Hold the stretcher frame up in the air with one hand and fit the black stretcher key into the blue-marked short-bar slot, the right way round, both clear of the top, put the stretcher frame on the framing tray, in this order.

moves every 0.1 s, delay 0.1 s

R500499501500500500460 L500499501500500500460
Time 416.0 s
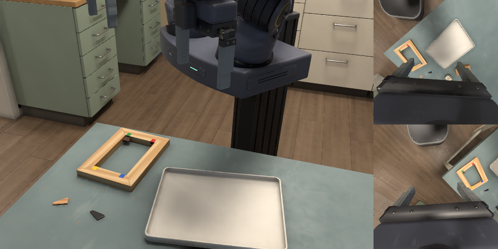C532 R453571473500600500554500416110e462495549 L510571398500600500554500416110e558489456

R501502500499497501460 L498502500500502500460
R503506497498493502460 L495506498500506500460
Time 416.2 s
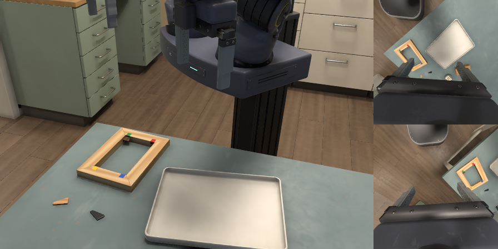C532 R454571473500600500555500417110e462495549 L510571398500600500553500415110e557489456

R504509493498488503500 L490511495500509500500
R505512490497483504500 L487515493500512500460
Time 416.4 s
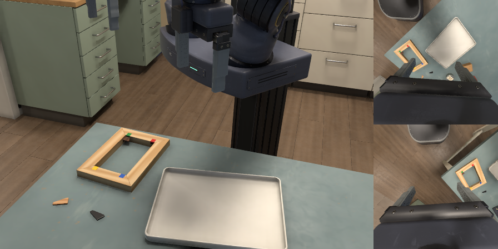C532 R454572472498600499559500419102e462495549 L509573397500600500549500413096e557490455

R506514489496481505460 L485518492500514500460
R506515489495481504466 L485517493499514500460
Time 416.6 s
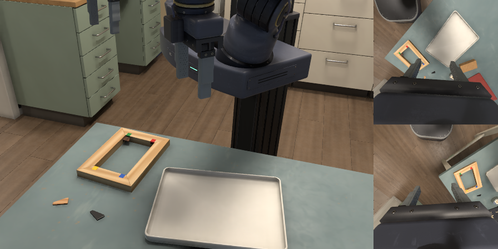C532 R455576468495600495572500431066e462496547 L505578394500600501539501408060e553492451

R506514489494481504500 L484517493499514500470
R506514489494481504500 L484517492500515500500
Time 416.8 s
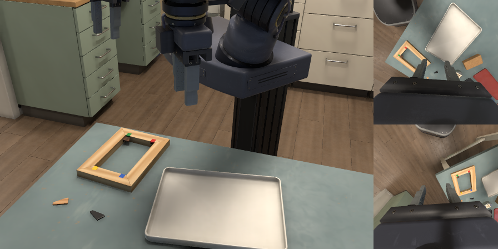C532 R456578466494599492579500438046e462496546 L502580393500600500531500405038e551493449

R507514488494481503500 L485517492500515501500
R507515488494481503500 L485517492499514501500
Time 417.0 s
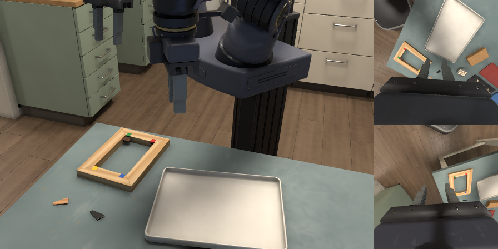C532 R458581464492599487587500450046e461497546 L499584391501600501521501402030e548496446

R507515489494481503500 L485517492499514500500
R507514489494482502500 L484518492500514500500
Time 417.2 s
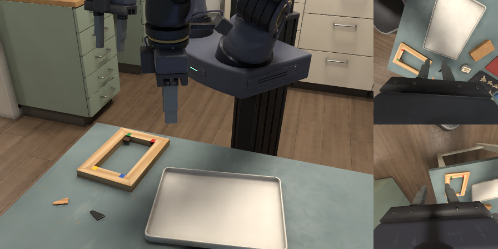C532 R459586460492598480594500466046e459498545 L495589389500600500508500400030e545499441

R508514488494481501500 L484518492500514500500
R508514488494481501500 L485517492499514500500
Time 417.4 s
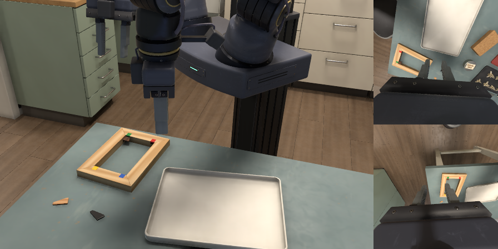C532 R461589457495597475598500479046e458500544 L491593387500600501498501400030e542503438

R508513488493481501500 L485517492499515500500
R508513489493482500500 L485517492500514501500
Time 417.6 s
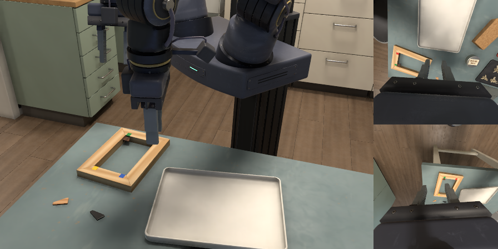C532 R463592455498596470600500493046e455502543 L488597385501600500487500401030e539506435

R508514489493481500500 L485517492500514501500
R508514489493481499500 L485517492500514500500
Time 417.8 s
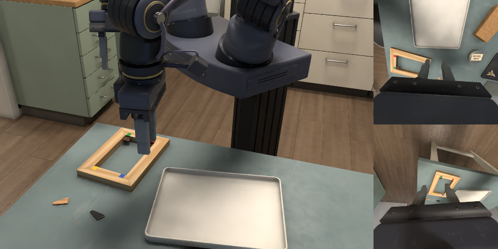C532 R464594453501594467600500503046e454503542 L486600383500600500480500402030e538508434

R509514489494481499500 L485518492499515500500
R509514489494481499500 L484518492499514500500
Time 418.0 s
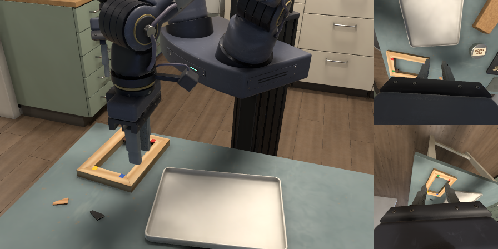C532 R465597450506593463599500517046e451506541 L483604381500600501469501405030e535511431

R510514489493481498500 L484517492500514500500
R509514489493481497500 L485517492500514500500
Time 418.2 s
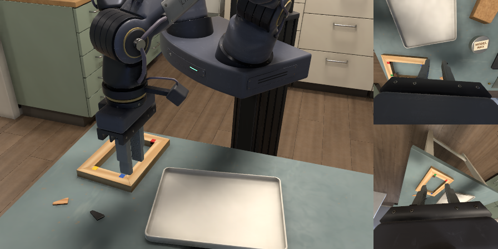C532 R468601447514590460594500534046e445513539 L478609379500600500457501410030e531518428

R509514490494481497500 L486517492499514501500
R510514490495481497500e477537493 L485517492499515501500
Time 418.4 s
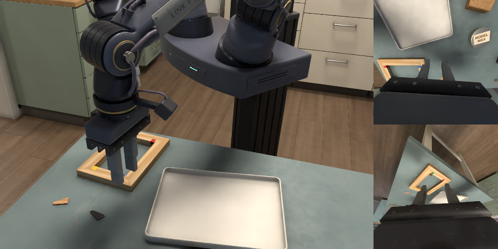C532 R470604444522588459589500547046e440519538 L475613377500600500448500415030e528522426

R510513490495481497500 L485514492500515500500
R509514490494481496500 L485511492500514500500
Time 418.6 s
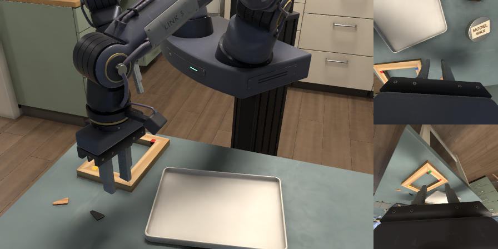C532 R471606443528587459583500556046e438523537 L473615375500600500441500419030e527524425

R509514491495482496500 L485511493499513500500
R510514491495481495500 L487515494499512500500
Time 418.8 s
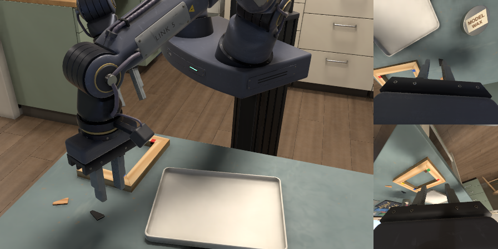C532 R473610440536584460575500566046e434531536 L470618373500600500433500426030e524529423

R510510491495481495500 L490516496500509500500
R509505492496482495500 L494512497500506501500
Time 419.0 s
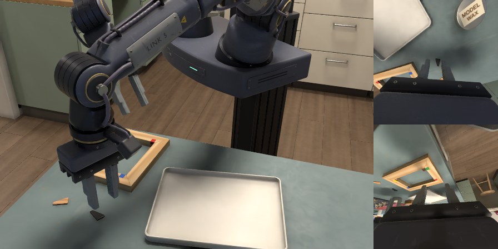C532 R475613438546581464562500578046e431544533 L466622372500600500426501432030e520535422

R510506492496482495500 L496506499500504501500
R509512493497484496500 L499501500
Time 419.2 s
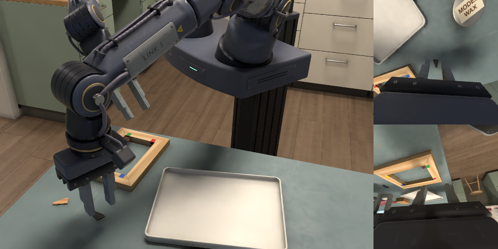C532 R477613436552579467554500584046e431547531 L466624371500600500424500435030e520537422

R507515496498487496500
R505511498499492498500
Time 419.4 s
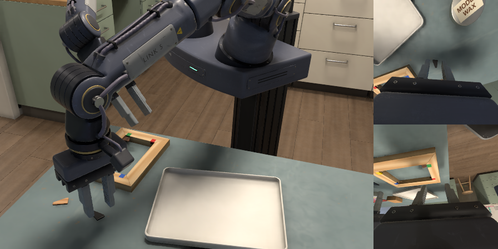C532 R479617434558577472544500590046e433554528 L465624371500600500424500435030e519538422

R502506500499496499500
R501502500
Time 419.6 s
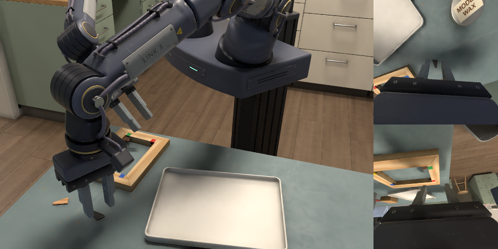C532 R479619434560576474540500592046e434558525 L465624371500600500424500435030e519538422

hold
hold
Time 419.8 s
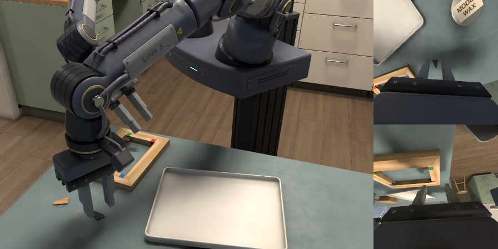C532 R479619434561575475539500592046e434559525 L465624371500600500424500435030e519538422

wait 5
R501498502 L501498502
R501498503 L501497503
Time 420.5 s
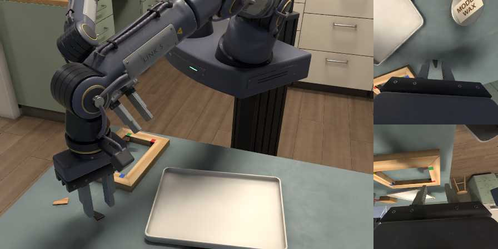C532 R479619434560575475539500592046e434559525 L465624371500600500424500435030e519538422

hold
hold
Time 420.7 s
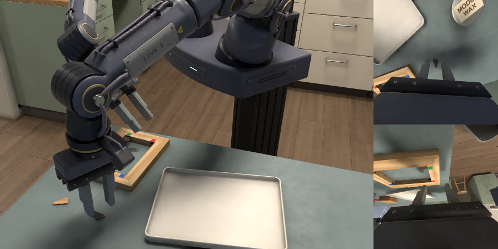C532 R480619434560575475539500592046e434558525 L466624372500600500424500435030e520537422

hold
R500510501500500500494 L500507501499500500496
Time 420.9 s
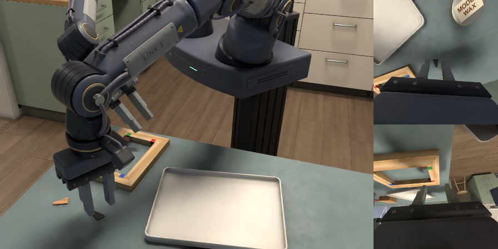C532 R480619434560575474539500592046e434558525 L465624372500600500424500435030e520537422

R500520501 L500515501
R500523501 L501518501
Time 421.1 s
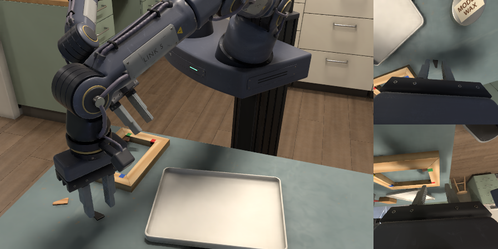C532 R480622434560576475539500592046e434559525 L465626372500600500424499435030e519537422

R500517500 L501514501
R500511501 L501509502
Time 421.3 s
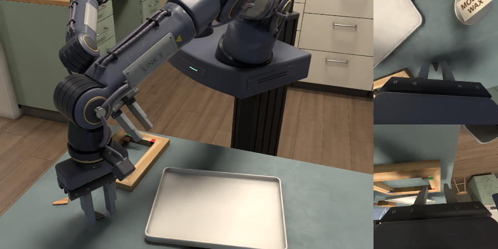C532 R480627434561575475539500592040e434562524 L465630371500600500424500435028e519539421

R500505501 L500505502
R500502502
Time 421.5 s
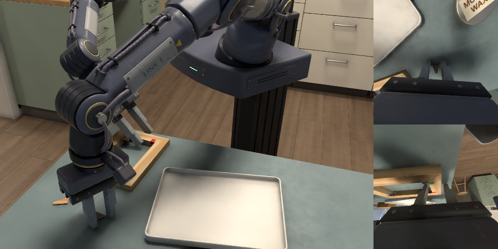C532 R479629434561575475539500592040e435564524 L466631372500600500424500435026e519541421

L500501501
hold
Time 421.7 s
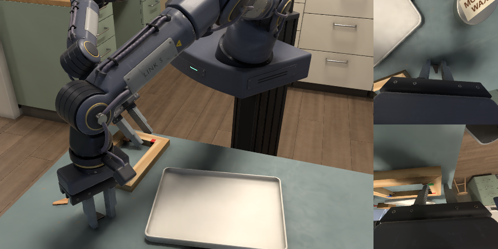C532 R479629434560575475539500592040e435564524 L466631372500600500424500435026e519541421

R500499501500500500460 L500501501500500500474
hold
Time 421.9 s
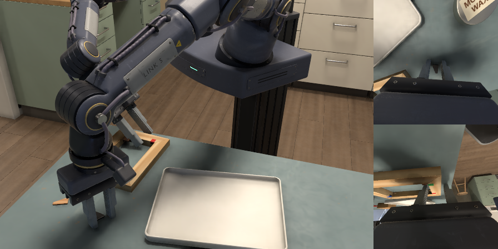C532 R479629434560575475539500592040e435564524 L466631372500600500424500435026e518541421

R501499501
hold
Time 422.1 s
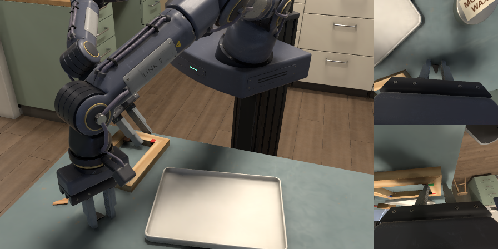C532 R479629434560575475539500592029e435564524 L465631371500600500424500435026e518541421

hold
hold
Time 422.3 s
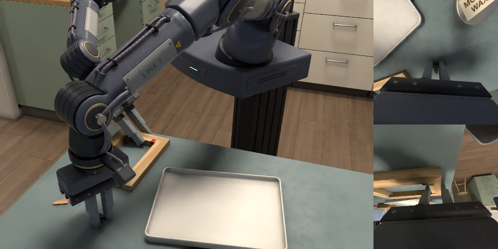C532 R479629434560575475539500592025e435564524 L466631371500600500424500435015e518541421

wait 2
R500487501 L500489502
R501474500 L501476502
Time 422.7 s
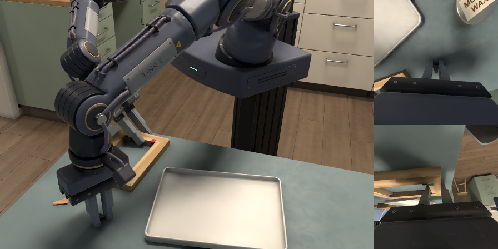C532 R480629434561575475539500592025e435563524 L466631371500600500424500435015e519541421

R506458495499504500500e500477502 L504458504499495500500
R512452489499509500500e502474502 L508449507500490500500
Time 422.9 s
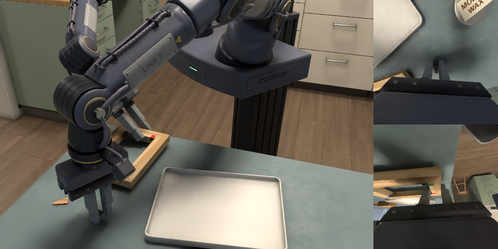C532 R480623433560576475540499592025e435559525 L466625372500600500424500434015e520535422

R517463483499514500500e507474496 L511444509500485500500
R521482478499517500500e511482491 L513447510500482500500
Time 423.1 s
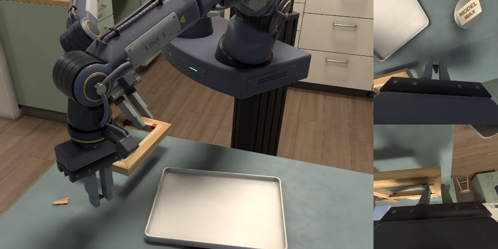C532 R482615431559575471545500589025e435555525 L467617373500600499429499430015e522531423

R522495476499518500500e515485487 L514464511500480499500
R522498477499519500500e517485486 L514484511501480499500
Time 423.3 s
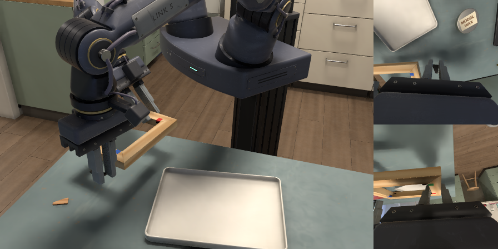C532 R487611425554575462558500582025e439549522 L470604375500600499441499419015e526521427

R521499477499519500500 L514496512501480500500
R521499477500519500500 L514498512500480500500
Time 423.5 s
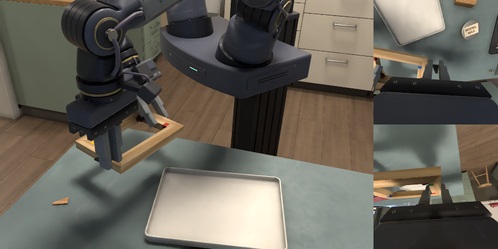C532 R492611420548575455569500573025e443546519 L473602377500600500454500411015e528518429

R520498477500519500500 L515499511500481500500
R521498478499519500500 L514499511500481500500
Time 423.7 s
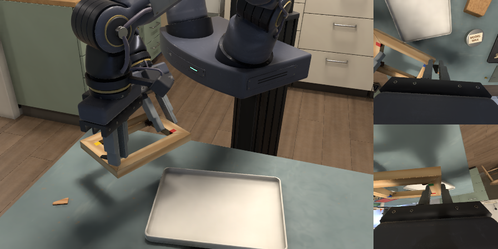C532 R495611416543575451576499565025e446544517 L475602379500600500464500407015e529516430

R521499478499519501500 L514499511500480500500
R521499477500519501500 L514498512500480500500
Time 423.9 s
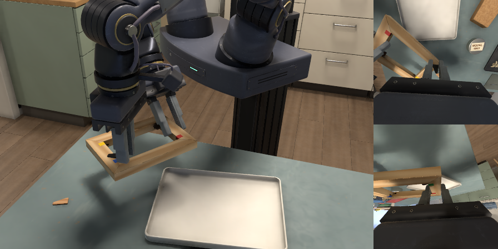C532 R500611410534575444586499552025e458537511 L479602381500600500481500402015e532512432

R521499478500519500500 L514499512500480500500
R521499478499519500500 L514499511500480500500
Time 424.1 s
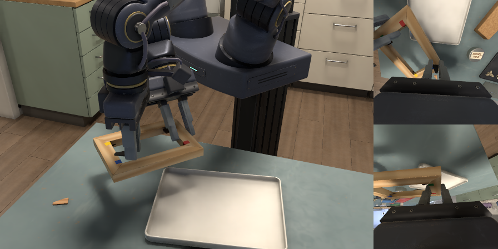C532 R504611406528576441591499542025e463535509 L481602383500600500492500400015e533511433

R520498479499519501500 L514499511500481499500
R520498479500518501500 L514499511500481500500
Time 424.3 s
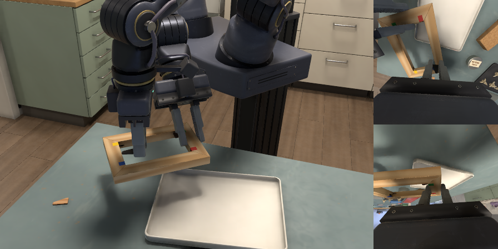C532 R508611401520575437596499530025e474532505 L484602385500600500507500400015e534508434

R518498481500517500500 L513499511500482500500
R516499484499515500500 L511500509500485500500
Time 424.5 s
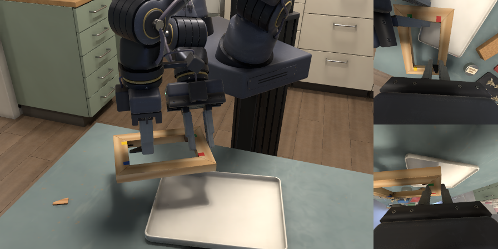C532 R512610396511576435599499517025e486532502 L487602387501600500521500402015e536506436

R512499489499511501500 L508506507500489500500
R507499494500507501500 L505512505500493500500
